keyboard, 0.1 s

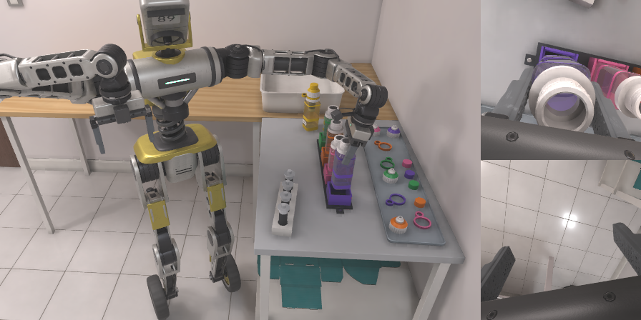R -289 538 839, 0 100 0, 91 0 41, 110. L 309 719 1030, -26 97 2, 8 0 100, 58. Base. Camera 903, -1 58 81, 100 2 0

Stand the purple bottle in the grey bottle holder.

L> a1 f4 x10
